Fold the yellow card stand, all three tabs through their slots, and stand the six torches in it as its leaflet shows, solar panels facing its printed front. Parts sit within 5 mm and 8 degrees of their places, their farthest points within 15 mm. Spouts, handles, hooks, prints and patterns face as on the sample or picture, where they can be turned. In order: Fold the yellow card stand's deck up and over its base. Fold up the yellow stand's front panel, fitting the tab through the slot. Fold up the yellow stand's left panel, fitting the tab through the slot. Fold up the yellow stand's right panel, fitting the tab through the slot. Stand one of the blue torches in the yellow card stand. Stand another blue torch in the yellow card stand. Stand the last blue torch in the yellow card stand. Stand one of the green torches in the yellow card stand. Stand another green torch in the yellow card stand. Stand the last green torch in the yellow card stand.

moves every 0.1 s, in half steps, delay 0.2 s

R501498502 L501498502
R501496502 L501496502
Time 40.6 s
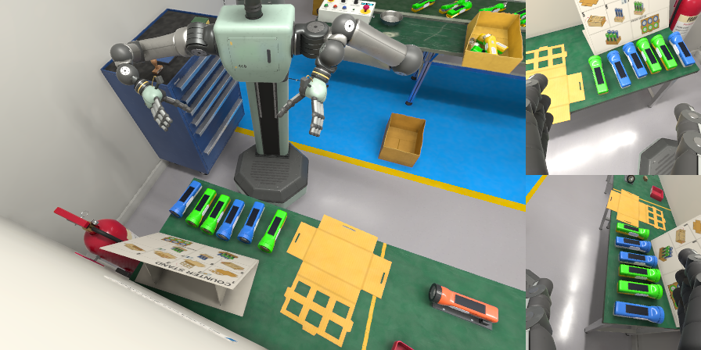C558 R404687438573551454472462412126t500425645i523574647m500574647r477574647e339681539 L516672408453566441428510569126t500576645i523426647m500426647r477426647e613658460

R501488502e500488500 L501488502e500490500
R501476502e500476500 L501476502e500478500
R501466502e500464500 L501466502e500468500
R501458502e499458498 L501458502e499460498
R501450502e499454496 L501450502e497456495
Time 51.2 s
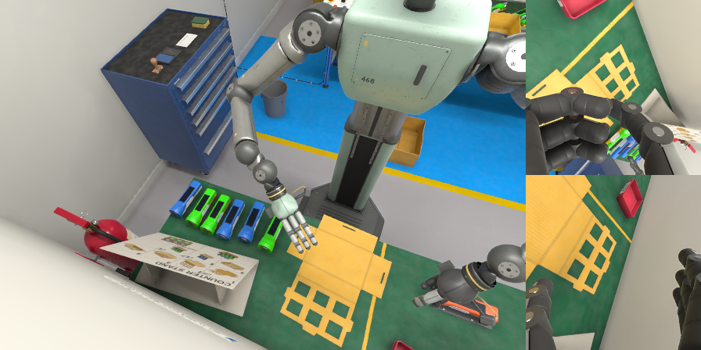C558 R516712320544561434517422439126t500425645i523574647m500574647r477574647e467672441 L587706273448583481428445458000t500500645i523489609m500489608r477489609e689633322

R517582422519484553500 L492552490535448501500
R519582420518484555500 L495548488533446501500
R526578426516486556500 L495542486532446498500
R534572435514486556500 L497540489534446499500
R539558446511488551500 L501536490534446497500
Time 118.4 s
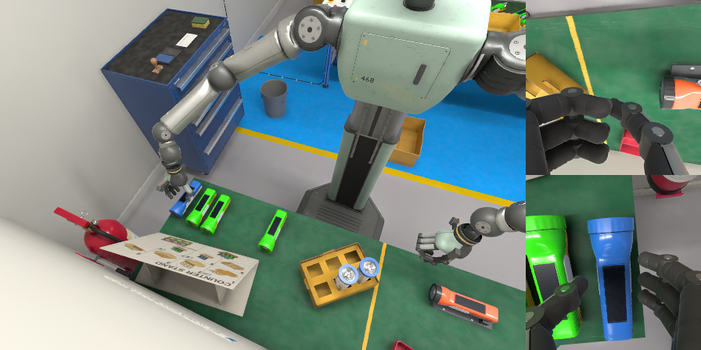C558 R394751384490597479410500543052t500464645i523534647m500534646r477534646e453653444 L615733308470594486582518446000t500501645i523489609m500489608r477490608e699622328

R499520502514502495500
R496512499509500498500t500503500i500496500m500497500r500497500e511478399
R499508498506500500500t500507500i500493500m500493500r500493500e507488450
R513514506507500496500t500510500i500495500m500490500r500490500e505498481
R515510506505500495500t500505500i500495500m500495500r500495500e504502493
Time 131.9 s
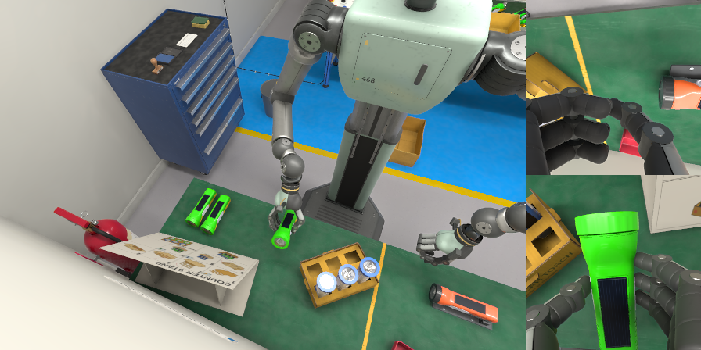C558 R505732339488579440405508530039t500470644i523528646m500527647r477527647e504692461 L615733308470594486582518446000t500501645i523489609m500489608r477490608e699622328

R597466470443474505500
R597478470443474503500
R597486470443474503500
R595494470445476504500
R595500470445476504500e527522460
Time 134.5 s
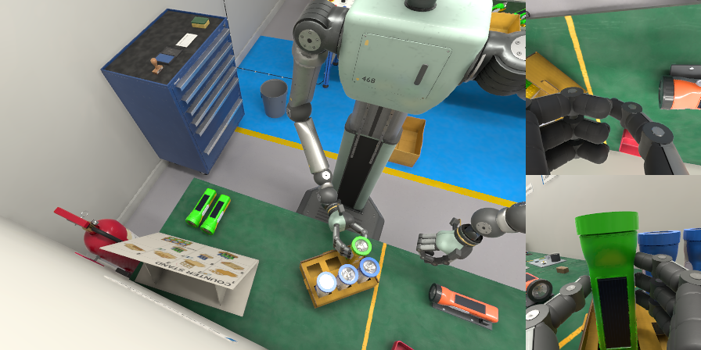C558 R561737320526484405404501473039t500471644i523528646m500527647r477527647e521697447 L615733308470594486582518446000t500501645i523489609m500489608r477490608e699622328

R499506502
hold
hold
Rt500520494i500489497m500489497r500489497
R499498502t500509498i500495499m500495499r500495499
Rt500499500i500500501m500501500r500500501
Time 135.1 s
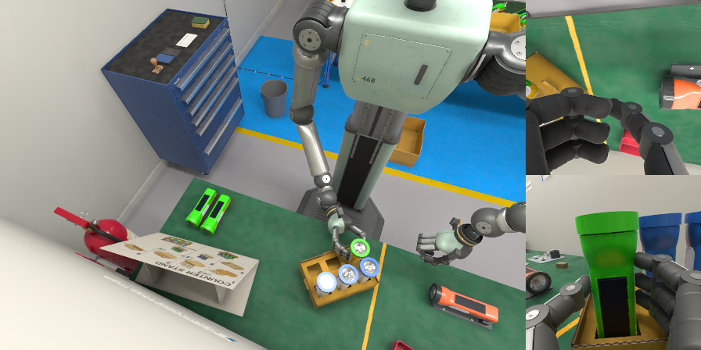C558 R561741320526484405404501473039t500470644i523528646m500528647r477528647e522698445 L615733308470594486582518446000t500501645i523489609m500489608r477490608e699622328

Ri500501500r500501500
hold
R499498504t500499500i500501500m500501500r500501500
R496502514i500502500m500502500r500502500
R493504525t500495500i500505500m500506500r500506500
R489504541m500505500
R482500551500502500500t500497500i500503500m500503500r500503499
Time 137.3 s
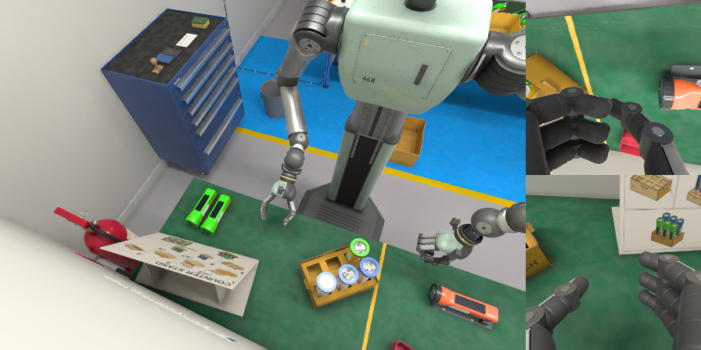C558 R490738350465554424407489536052t500464645i523534647m500534647r477534646e508685481 L615733308470594486582518446000t500501645i523489609m500489608r477490608e699622328

R384510529529502483500e404460478
R384510529530502481500e421470462
R386512529530502479500e434482447
R384512529530502479500e434484430
R388512530530502479500e435484420
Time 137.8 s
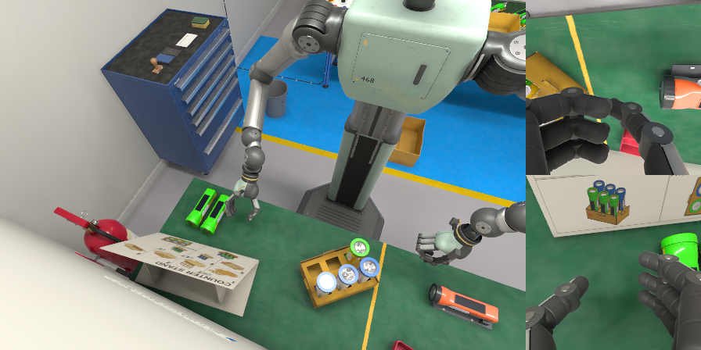C558 R458741357472578444407493537052t500464645i523534647m500534647r477534646e484675476 L615733308470594486582518446000t500501645i523489609m500489608r477490608e699622328

R410508525526500482500e447484428
R441504517518500486500e465486445
R470502511510500492500
R492500506
hold
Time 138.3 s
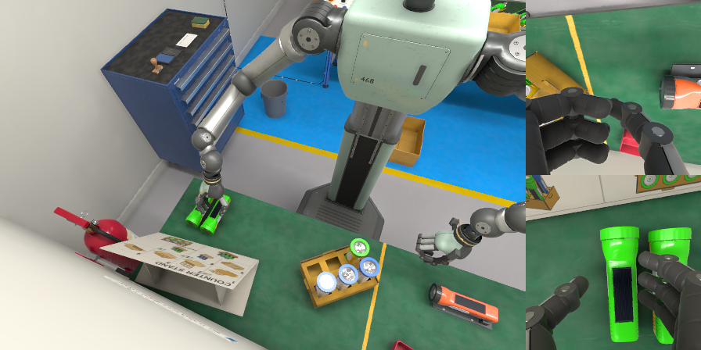C558 R433745363485592464407499537052t500464645i523534647m500534647r477534646e469671459 L615733308470594486582518446000t500501645i523489609m500489608r477490608e699622328

hold
R502502501
R501512498502500499500
R501522498507502498500
R500536500511502497500
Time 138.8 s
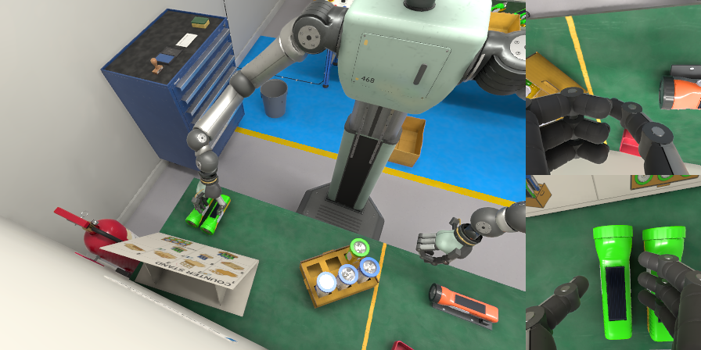C558 R430745364487593466407500537052t500464645i523534647m500534647r477534646e468670458 L615733308470594486582518446000t500501645i523489609m500489608r477490608e699622328

R500548500514502495500
R500548500512502495500
R502538501509502496500t500501500i500498500m500498500r500499500
R501526502507500498500t500505500i500495500m500495500r500495500
R499516502t500508500i500491500m500491500r500492500
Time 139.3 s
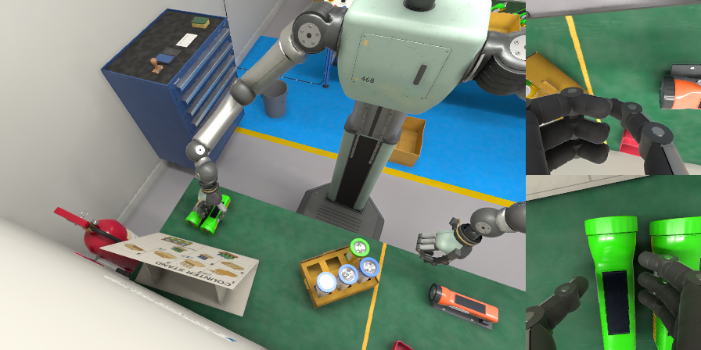C558 R430756364490596476408500538052t500464645i523534647m500534647r477534646e469673449 L615733308470594486582518446000t500501645i523489609m500489608r477490608e699622328

R501508502t500510500i500495500m500495500r500490500
Rt500505500i500500499m500495500r500495500
Ri500497499m500497499r500499500
Rt500512496i500492498m500493498r500495498
Rt500520493i500487497m500489497r500490497
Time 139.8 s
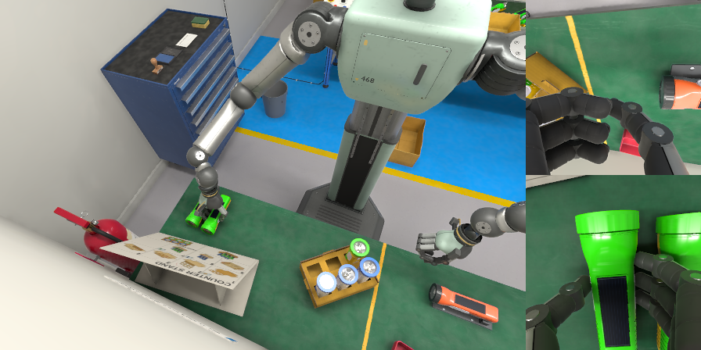C558 R430760364491597478408500538042t500469645i523530647m500529647r477528647e469674445 L615733308470594486582518446000t500501645i523489609m500489608r477490608e699622328

R499496502t500523492i500487497m500488497r500489497
R499484502498500501500i500487497m500487497r500488497
R499466502493500504500
R501436502488500505500
R506412502484500506500
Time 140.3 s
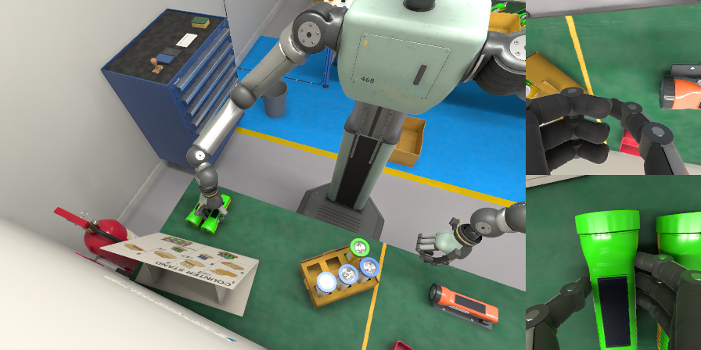C558 R430759364491597478408500538039t500471644i523528646m500528647r477528646e469674446 L615733308470594486582518446000t500501645i523489609m500489608r477490608e699622328

R522414496478498506500
R545428485474494503500
R574444472470488502500e522502556
R595458462466486503500e537512556
R607466458462486502500
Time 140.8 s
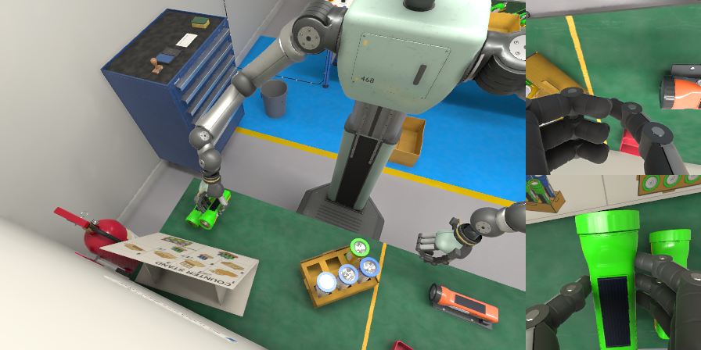C558 R435740362487591461407502537039t500471644i523528646m500528647r477528646e470671460 L615733308470594486582518446000t500501645i523489609m500489608r477490608e699622329

R607464458462484502500
R604466460465484501500
R607468458463484500500
R604470460462484502500
R607472458462484502500
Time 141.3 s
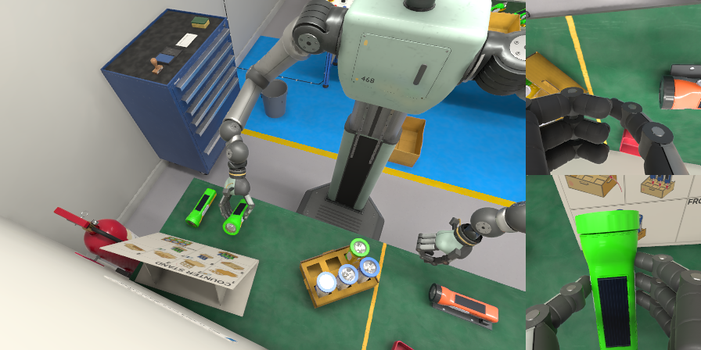C558 R462729350492573432403510521039t500471644i523528646m500528647r477528646e484677474 L615733308470594486582518446000t500501645i523489609m500489608r477490608e699622328

R609478457460484502500e569528506
R607484458462484502500
R609490457462484502500
R610496455461482500500
R609500457461482500500
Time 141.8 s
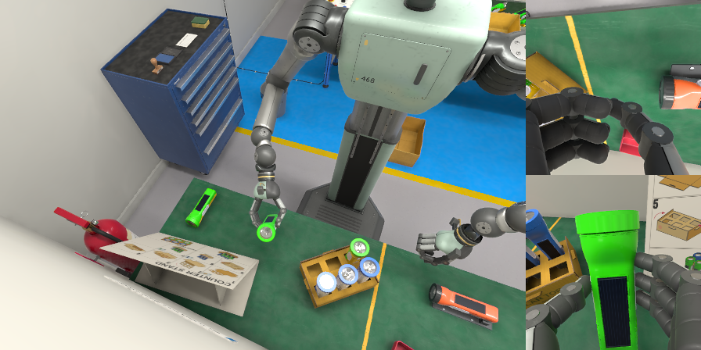C558 R491722338503545411401511503039t500471644i523528646m500528647r477528646e503685477 L615733308470594486582518446000t500501645i523489609m500489608r477490608e699622328

R607500456462484502500
R610502455460484502500
R610500455460484502500
R603500457465484501500
R595500462466484501500
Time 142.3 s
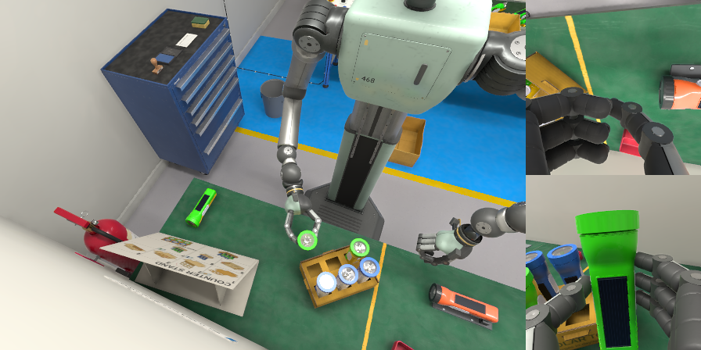C558 R521722325517510402402507484039t500471644i523528646m500528647r477528646e518692468 L615733308470594486582518446000t500501645i523489609m500489608r477490608e699622328

R566500472475490501500
R542498484485492500500
R518496495494496500500
R506496502
hold
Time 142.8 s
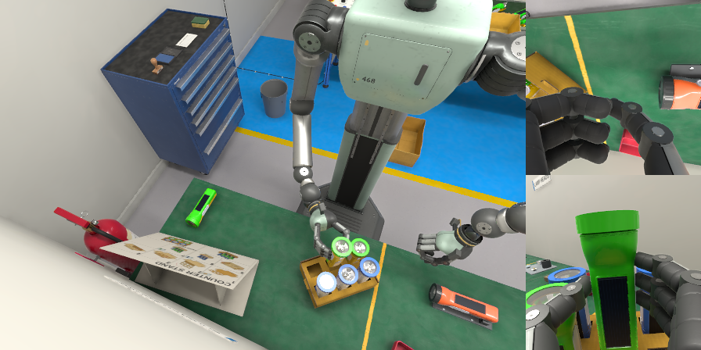C558 R543722315527485405404500472039t500471644i523528646m500528647r477528646e523697454 L615733308470594486582518446000t500501645i523489609m500489608r477490608e699622328

hold
hold
hold
R497498503
hold
hold
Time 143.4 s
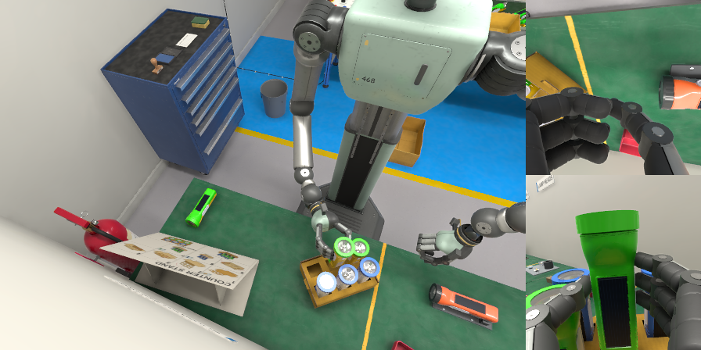C558 R544722315528485405404500472039t500471644i523528646m500528647r477528646e523697453 L615733308470594486582518446000t500501645i523489609m500489608r477490608e699622328

hold
R499504504
R497514503499500498500
R497528503
R497540503
R499548504
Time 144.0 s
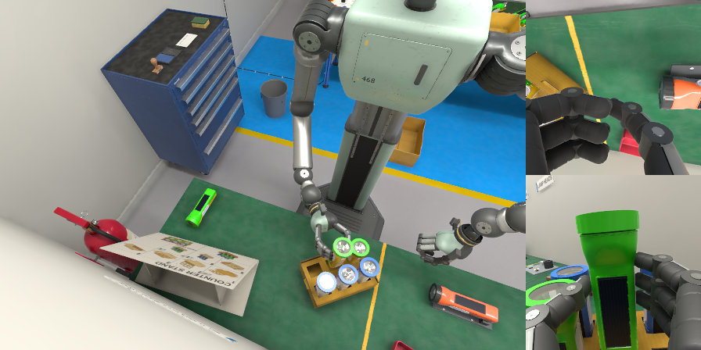C558 R543724315528484405404500472039t500471644i523528646m500528647r477528646e523697453 L615733308470594486582518446000t500501645i523489609m500489608r477490608e699622328

R499552504
R499548502501502498500
R499544502
R499530502500500500500
R497518503
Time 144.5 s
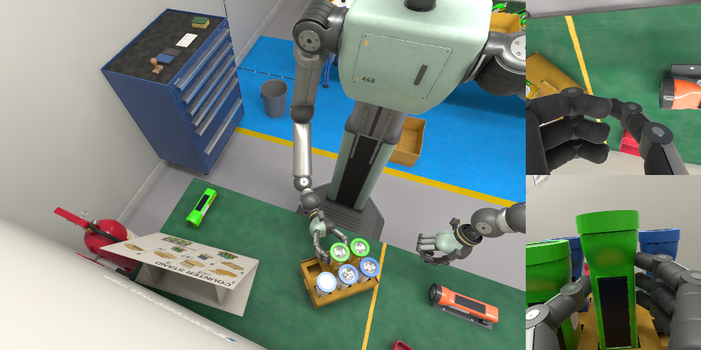C558 R543738315527484405404501473039t500471644i523528646m500528647r477528646e523698446 L615733308470594486582518446000t500501645i523489609m500489608r477490608e699622328

hold
hold
R501498502
hold
Rt500517495i500491499m500490498r500491498
Rt500506499i500497500m500497500r500497500
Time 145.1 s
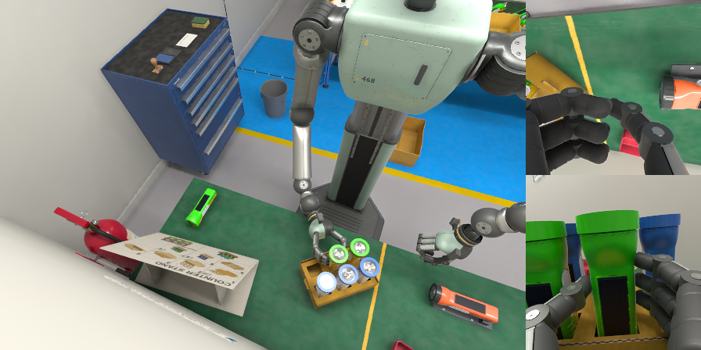C558 R543742315527484405404501472039t500471644i523528646m500528647r477528646e523698443 L615733308470594486582518446000t500501645i523489609m500489608r477490608e699622328

R499494502t500499500i500500499m500501500r500501500
Ri500500499
Rt500499500i500501500m500501500r500501500
Ri500501500r500501500
R498500506t500498500i500503500m500503500r500503500
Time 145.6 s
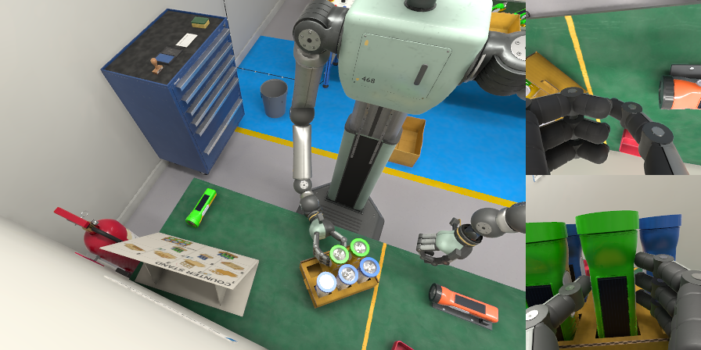C558 R543741315527484405404501472043t500469645i523530646m500529647r477530646e523698443 L615733308470594486582518446000t500501645i523489609m500489608r477490608e699622328

R494502513t500496500i500505500m500504500r500504500
R491504525i500503500
R489504541
R483502555
R469496560504502499500m500501500
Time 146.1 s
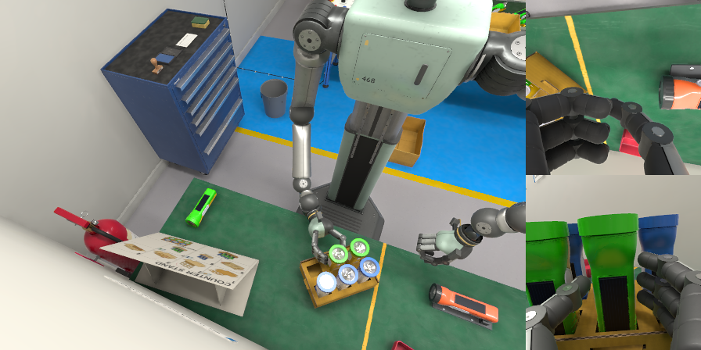C558 R542742318527484405404501472049t500466645i523534646m500533647r477533646e522698445 L615733308470594486582518446000t500501645i523489609m500489608r477490608e699622328

R451490557511504499500t500499500e483486572
R424488552521508499500e478478581
R396486548532514498500e478472581
R382486545536516497500
R380488544538516498500
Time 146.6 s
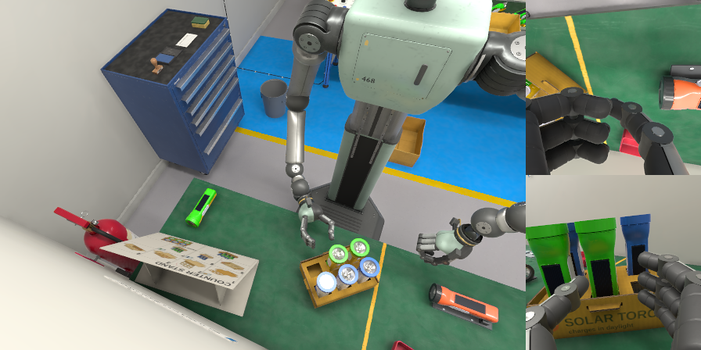C558 R531741332524493403403504476052t500465645i523534646m500534647r477534646e518694463 L615733308470594486582518446000t500501645i523489609m500489608r477490608e699622328

R380488544537516500500
R382486545537516500500
R378486544538516498500
R379490542538516498500
R381494542537516500500
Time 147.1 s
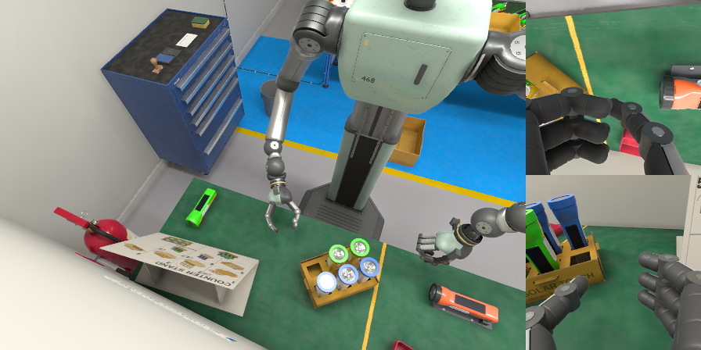C558 R502739342511524404401510491052t500464645i523534646m500534647r477534646e510686479 L615733308470594486582518446000t500501645i523489609m500489608r477490608e699622328

R383498543537516500500e428466505
R378502544538516498500e421464495
R379508542538516498500e422466483
R381510540537516500500e423466471
R381510540539516500500
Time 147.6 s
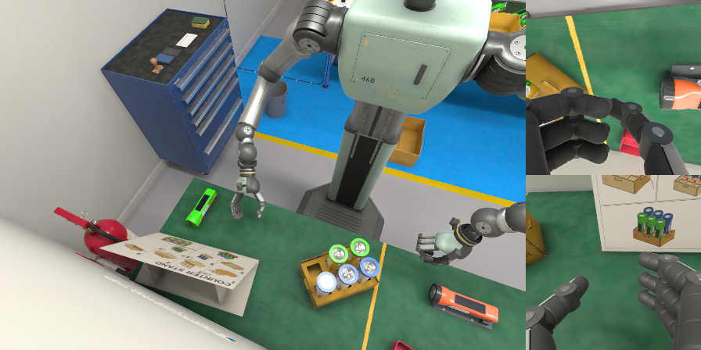C558 R465738355498560420401512512052t500464645i523534646m500534647r477534646e492676483 L615733308470594486582518446000t500501645i523489609m500489608r477490608e699622328

R381510542540516498500
R383510541538516498500
R386510540536514497500
R397510536534514499500
R420506528527512499500
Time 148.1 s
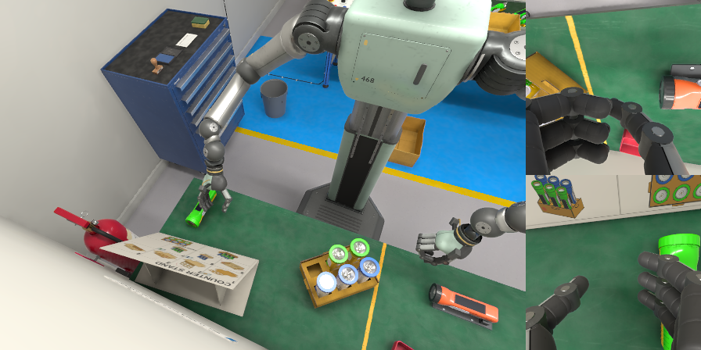C558 R432742367489584447405506530052t500464645i523534646m500534647r477534646e472668472 L615733308470594486582518446000t500501645i523489609m500489608r477490608e699622328

R452504518518506501500
R481500509508502500500
R497498505
hold
hold
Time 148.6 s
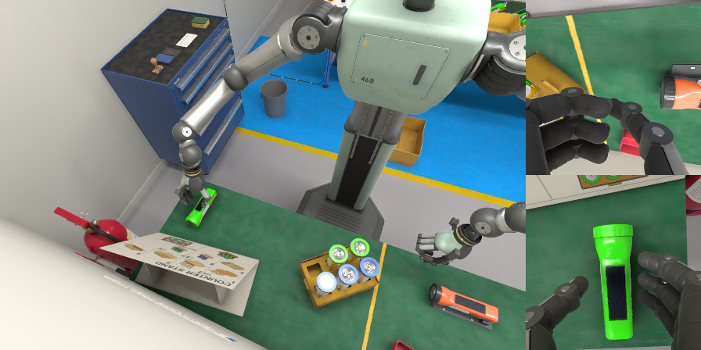C558 R413745373486593466408500538052t500464645i523534646m500534647r477534646e463664459 L615733308470594486582518446000t500501645i523489609m500489608r477490608e699622328

hold
hold
R504500499
hold
hold
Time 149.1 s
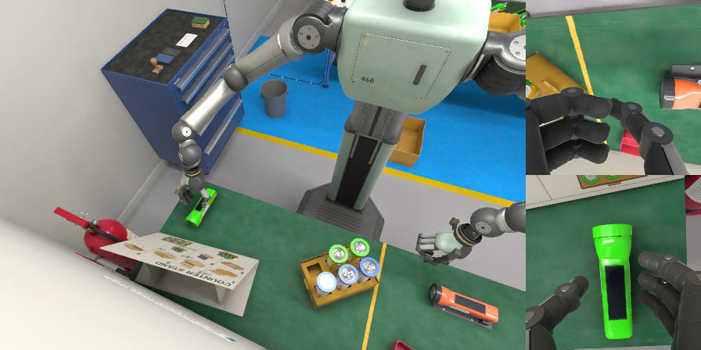C558 R413745373486593466408500538052t500464645i523534646m500534647r477534646e463664459 L615733308470594486582518446000t500501645i523489609m500489608r477490608e699622328

R502498501
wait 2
R500510500504500499500
R498522499507502498500
R499536498509502496500
R496546499512502495500
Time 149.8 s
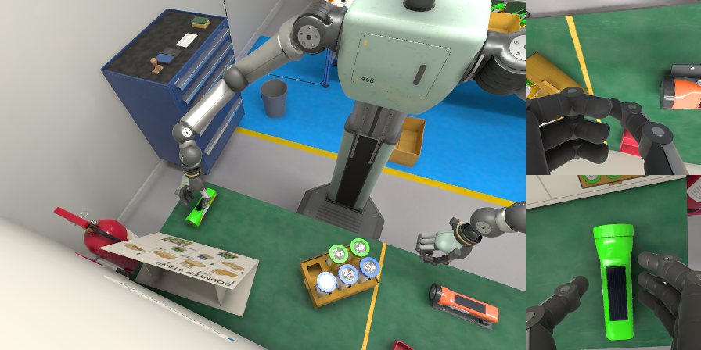C558 R414746373487594467408500538052t500464645i523534646m500534647r477534646e463664458 L615733308470594486582518446000t500501645i523489609m500489608r477490608e699622328

R499546498512500495500
R500540500511500497500t500501500i500499500m500498500r500498500
R502528501507500498500t500505500i500495500m500494500r500495500
R501516502504500499500t500508500i500492500m500491500r500492500
R501506502t500510500i500494500m500494500r500495500
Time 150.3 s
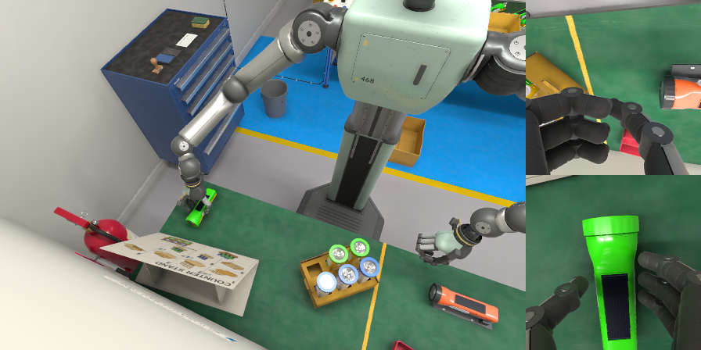C558 R413758372490597477408500539052t500464645i523534646m500534647r477534646e463667446 L615733308470594486582518446000t500501645i523489609m500489608r477490608e699622328

Rt500501500i500495500m500494500r500495500
Rt500504499i500498500m500497499r500498500
Rt500513497i500494499m500493498r500493499
Rt500522493i500491497m500490497r500490497
R501498502t500523492i500489497m500488497r500489497
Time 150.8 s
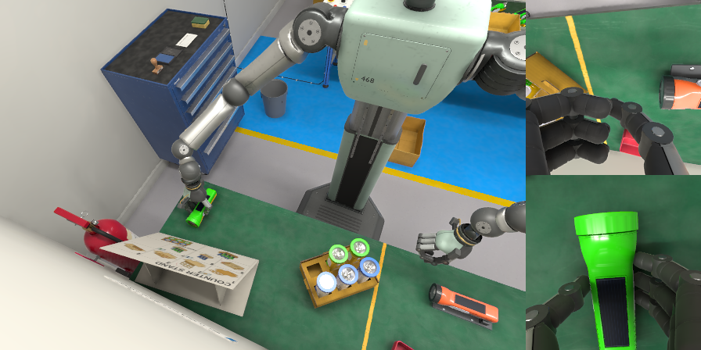C558 R413760372491597479408500539042t500468645i523528647m500527647r477528647e463668444 L615733308470594486582518446000t500501645i523489609m500489608r477490608e699622329

R501484502496500501500t500523492i500488497m500487496r500488497
R501464502491500504500
R501434502486500507500m500486496
R506412502484500506500e492476560
R525412490478496504500e497478564
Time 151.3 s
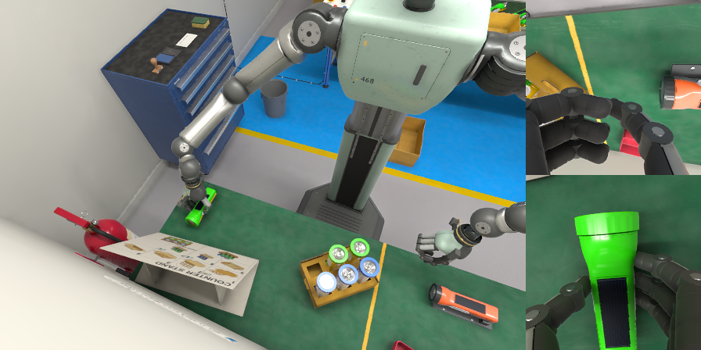C558 R413757372490597476408500539039t500470644i523528646m500527647r477527647e463667448 L615733308470594486582518446000t500501645i523489609m500489608r477490608e699622329

R550426474474492505500e512490563
R579446461470488504500e528506559
R596458451464486503500e539518554
R603466447463484500500
R603466447463484500500
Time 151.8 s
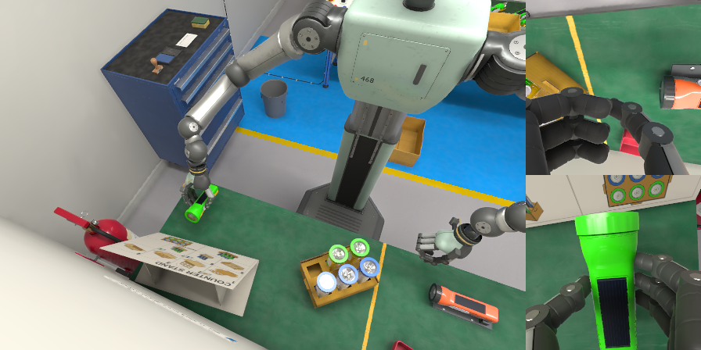C558 R423737367487588455406503534039t500470644i523528646m500527647r477527647e466664466 L615733308470594486582518446000t500501645i523489609m500489608r477490608e699622329

R604466445462484502500
R603468447464486503500
R604468445462484502500e557536513
R606472446463484500500e556536507
R608478446463484500500
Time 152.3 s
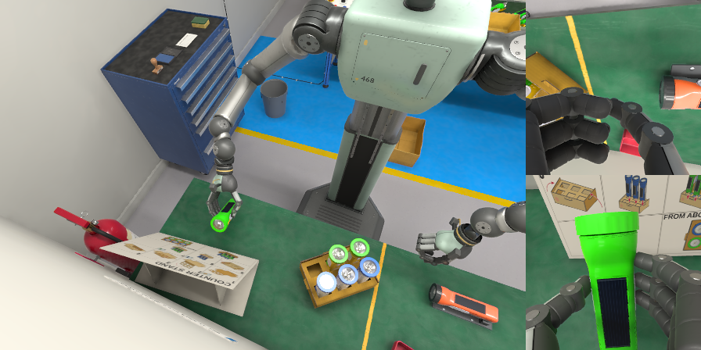C558 R451727351494568427402510518039t500470644i523528646m500527647r477527647e480673476 L615733308470594486582518446000t500501645i523489609m500489608r477490608e699622328

R608484444462484502500
R608490444462484502500
R604496443462484502500
R607500442460482502500
R609502442460482502500
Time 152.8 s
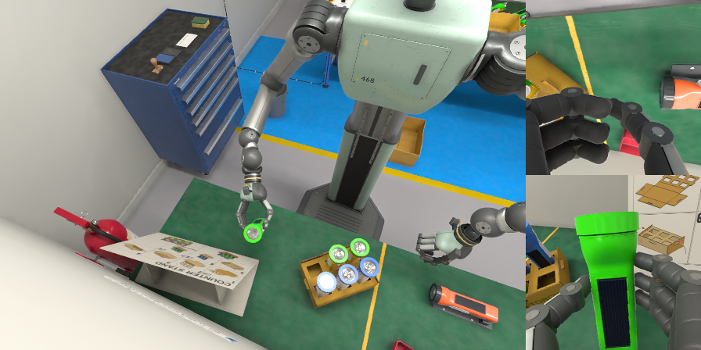C558 R480721335505538408401512499039t500470644i523528646m500527647r477527647e497684474 L615733308470594486582518446000t500501645i523489609m500489608r477490608e699622328

R606502444462484502500
R606502444463484500500
R601500447465484501500
R592500450466486501500
R570500463475490501500
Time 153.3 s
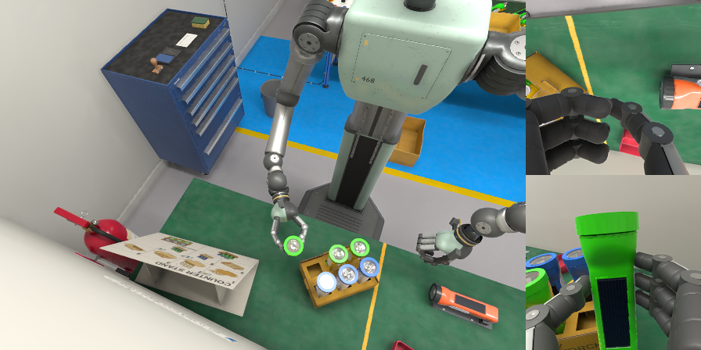C558 R510721319520503402402506480039t500470644i523528646m500527647r477527647e511693461 L615733308470594486582518446000t500501645i523489609m500489608r477490608e699622328

R543498478485492500500
R519498493
R503498503498498499500
hold
hold
